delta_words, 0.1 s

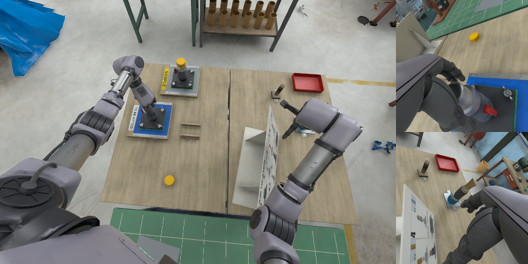R 367 607 251, -4 99 -13, 80 11 59, 96, tips 15 -12 123, 26 105 124, 5 106 125, -16 106 122, -40 102 103. L -258 779 431, 0 100 1, -61 -1 79, 73, tips 15 -3 124, 25 -91 125, 5 -91 125, -11 -40 67, -27 -38 60. Base. Camera 923, 0 93 36, 100 0 0

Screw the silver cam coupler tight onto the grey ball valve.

R right 0t500500500i500500500r500500500 L up 24 away 1 tipaway 0 close 1t500500500i500500500m500500500r500500500l500499499
